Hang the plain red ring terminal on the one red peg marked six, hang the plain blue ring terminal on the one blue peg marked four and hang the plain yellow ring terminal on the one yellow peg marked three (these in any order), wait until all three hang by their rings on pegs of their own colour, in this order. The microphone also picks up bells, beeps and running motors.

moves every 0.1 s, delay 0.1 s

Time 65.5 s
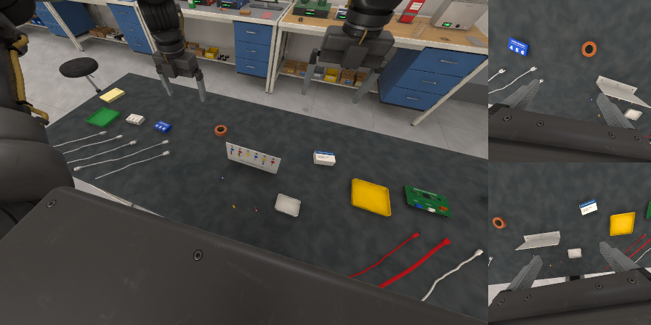C556 R553560340500600500596500473110e572472274 L453582372500600500596500472110e406507333

hold
R500498500 L500499500
R500495500e500495500 L500495500e500495500
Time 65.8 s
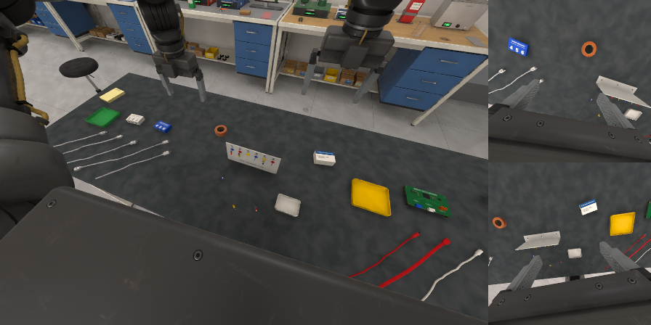C556 R553560340500600500596500473110e572472274 L453582372500600500596500473110e406507333

R500490500e500490500 L500490500e500490500
R500485499e501484500 L500485499e500485500
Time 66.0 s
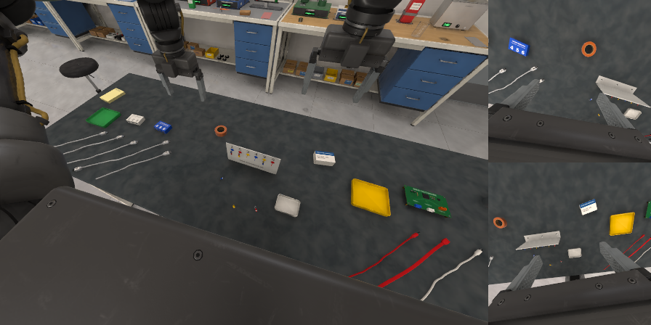C556 R553560340500600500596500473110e572472274 L453582372500600500596500473110e406507333

R500481499e500481500 L500481499e500481500
R501476500e500478499 L500476499e500477499
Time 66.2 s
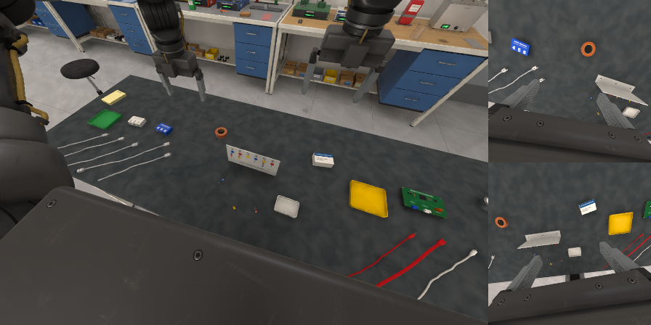C556 R553560340500600500596500473110e572472274 L453582372500600500596500473110e406507333

R501474500e499477498 L500473500e501476499
R500474500e499477498 L500474500e501477499
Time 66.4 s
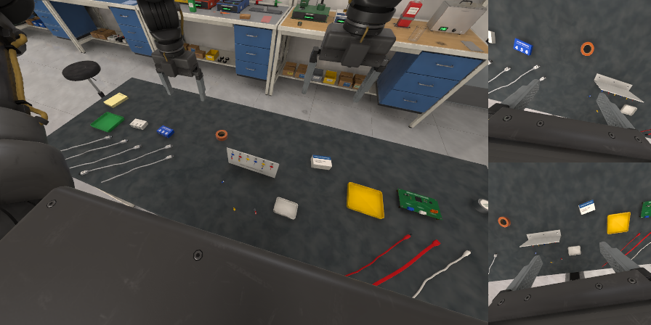C556 R553559340500600500596500473110e572471274 L452581372500600500596500473110e406507333

R500477500e500478499 L500477500e500478500
R500478500e500478500 L500478500e500479500
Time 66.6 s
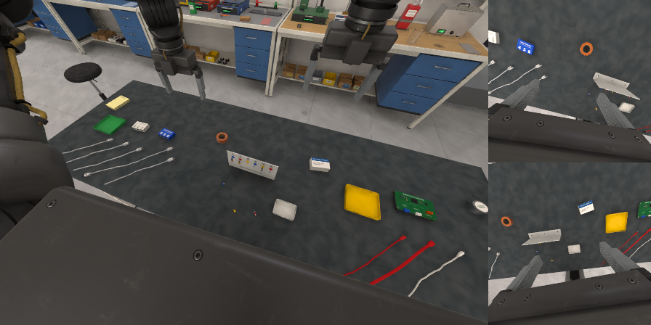C556 R553558340500600500596500473110e572471274 L452580372500600500596500473110e406506333

R500479500e500478500 L500478500e500478500
R500478500e500478500 L500478500e500478500
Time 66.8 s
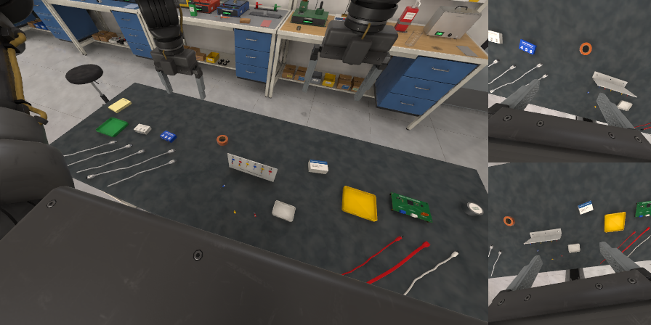C556 R553559340500600500596500473110e572471274 L452580372500600500596500473110e406507333

R500479499e501478500 L500479500e500478500
R500478499e501478500 L500479500e500479500
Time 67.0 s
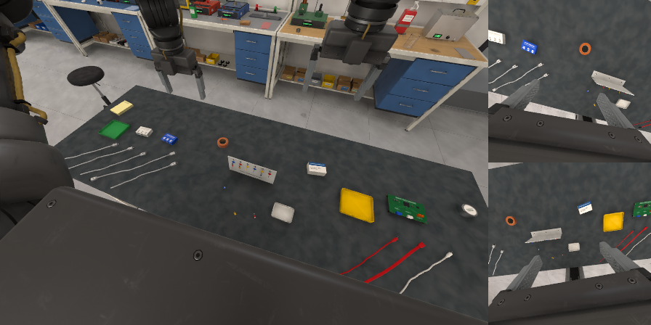C556 R553559340500600500596500473110e572471274 L452581372500600500596500473110e406507333

R500479500e500478500 L501479500e500479500
R500478500e500478500 L501478500e500478500
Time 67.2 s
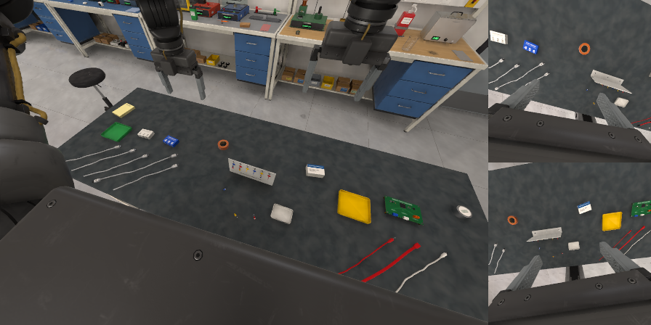C556 R553559340500600500596500473110e572471274 L452581372500600500596500473110e406507333

R500478500e500479500 L500478499e500478500
R500478500e500478500 L500478499e500478500
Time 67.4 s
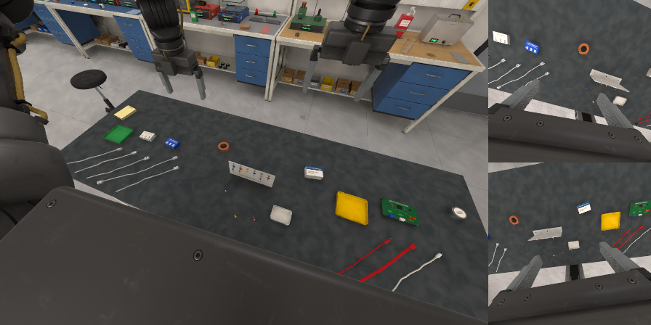C556 R553559340500600500596500473110e572471274 L453581372500600500596500473110e406506333

R500478500e500478500 L500478500e500479500
R500478499e500478500 L500478500e500478500
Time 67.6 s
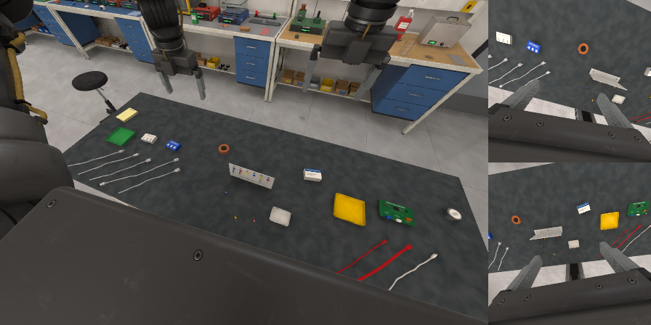C556 R553559340500600500596500473110e572471274 L453581372500600500596500473110e406507333

R500479500e500479500 L500479500e500479500
R501480500e500479500 L500479500e500479500
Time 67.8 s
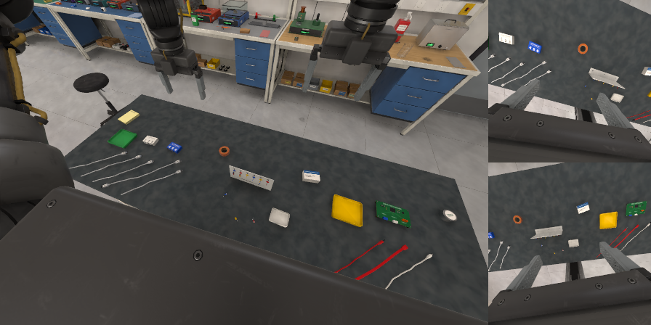C556 R553559340500600500596500473110e572471274 L453581372500600500596500473110e406507333

R501479500e500479500 L500479500e500479500
R500479499e500479500 L500479500e500479500
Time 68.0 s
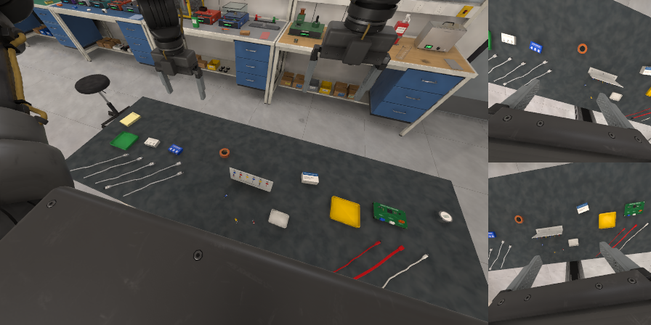C556 R553559340500600500596500473110e572471274 L452581372500600500596500473110e406507333

R500478500e500479500 L500478500e500479500
R500479500e500479500 L500479499e500479500
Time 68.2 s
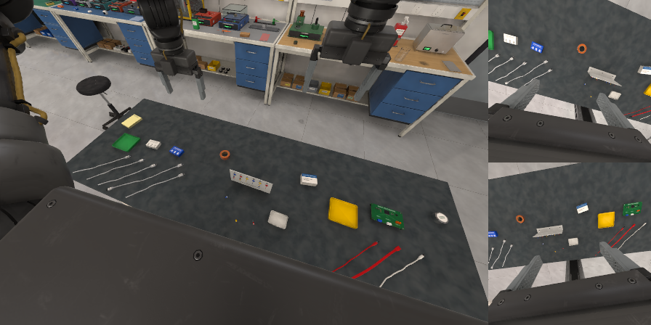C556 R553559340500600500596500473110e572471274 L452581372500600500596500473110e406507333

R500480500e501479501 L500480499e500480500
R500483499e501480502 L500483500e499481501
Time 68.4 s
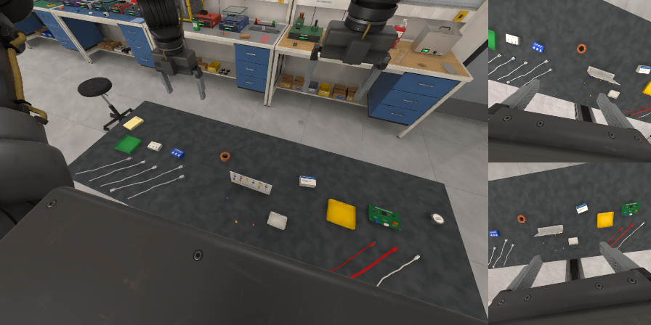C556 R553559340500600500596500473110e572471274 L452581372500600500596500473110e406507333

R500489499e501484502 L500488500e499485501
R500493500e501490501 L500493500e500491501
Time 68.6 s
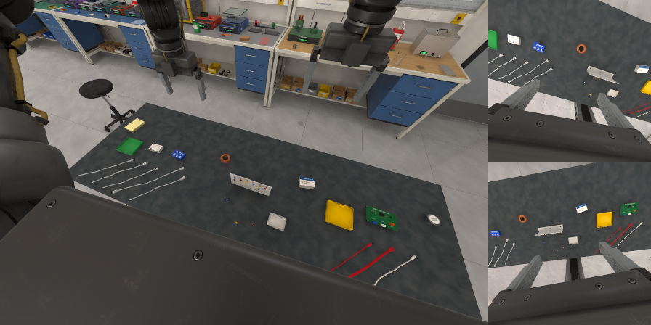C556 R553560340500600500596500473110e572472274 L453582372500600500596500472110e406507333

hold
hold
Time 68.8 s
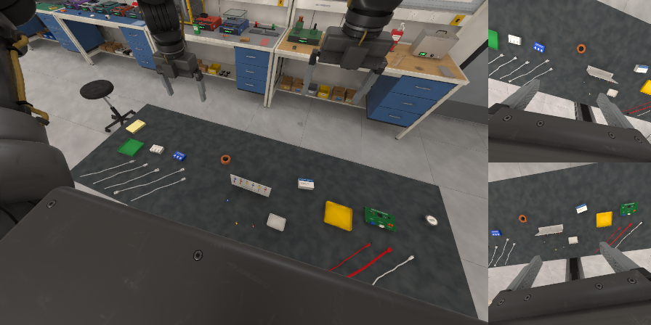C556 R553561340500600500596500473110e572472275 L452583372500600500596500473110e406508333

hold
hold
hold
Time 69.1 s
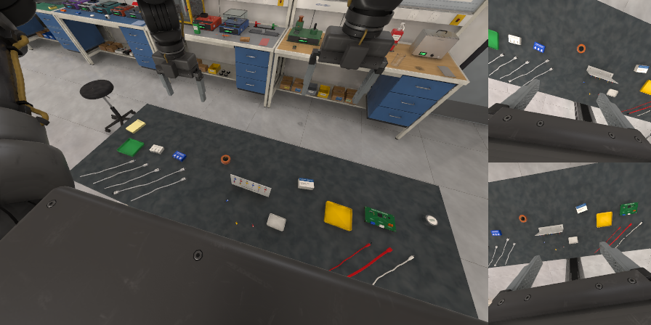C556 R553560340500600500596500473110e572472274 L452582372500600500596500473110e406508333

L501500499
L503502500500501500500
L506506501500504499500
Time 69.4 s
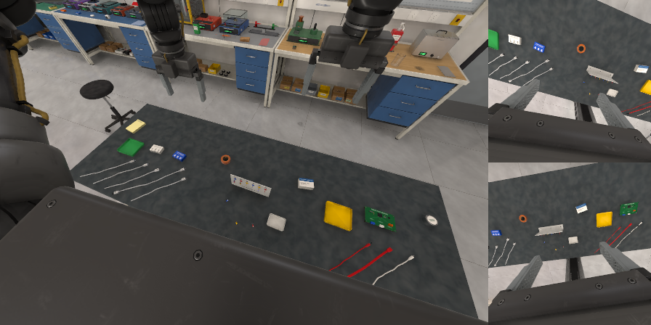C556 R553560340500600500596500473110e572472275 L453583372500600500596500472110e406508333

L511511502500507497500
L516516502500510496500
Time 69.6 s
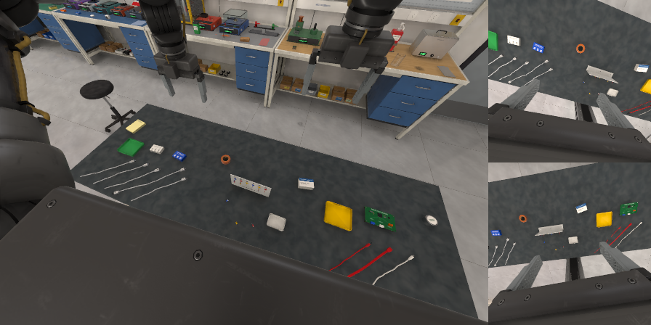C556 R553560340500600500596500473110e572472275 L454584372501600500595499469110e407509334

R500500500 L521521501501513495500
L526525501501516494500
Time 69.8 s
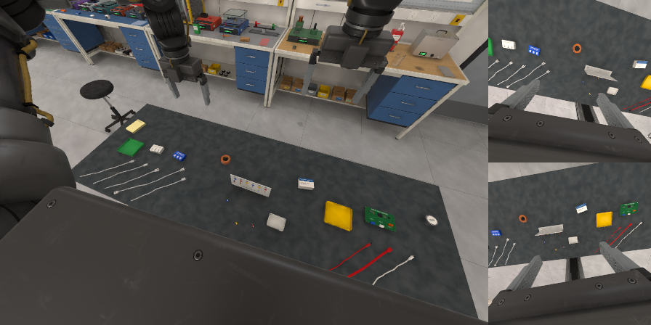C556 R553560340500600500596500473110e572472275 L458588372504600500592496462110e407512336

L531529500501518492500
L536533498502521490500
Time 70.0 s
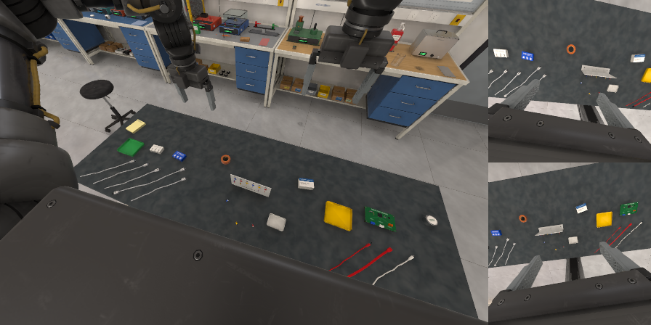C556 R553560340500600500596500473110e572472275 L464594373509600500587492451110e409516338

L541536494502522488500e504532512
L545538491503523486500e504536512
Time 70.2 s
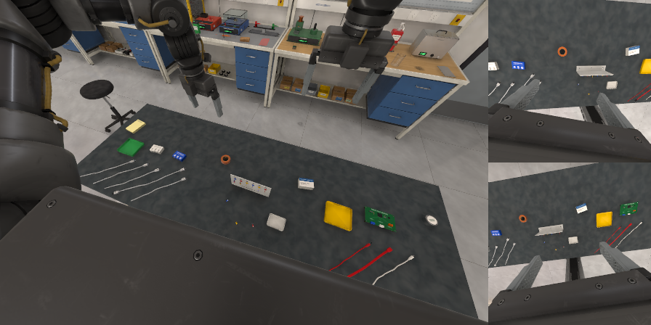C556 R553560340500600500596500473110e572472275 L471601372516599499577487438110e410522341

L549538487504524485500e504538511
L553538483505524483500e505541510
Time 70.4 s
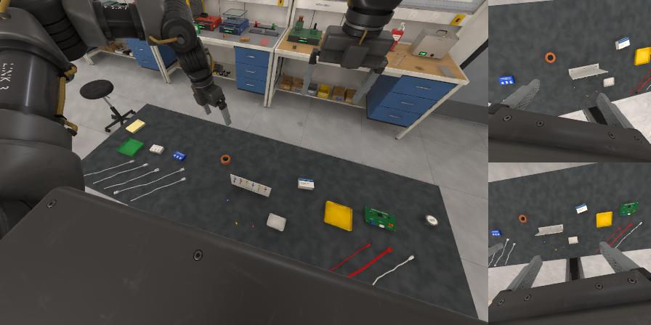C556 R553560340500600500596500473110e572472274 L481609370525597497564482426110e411529343

L556537478506524480500e503547508
L557533475506522478500
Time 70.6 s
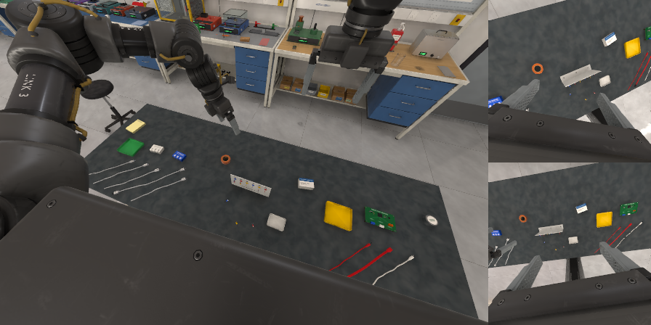C556 R553560340500600500596500473110e572472274 L492617366536593496548477415110e413539345

L557530472507520477500
L557526470509518475500e501553499
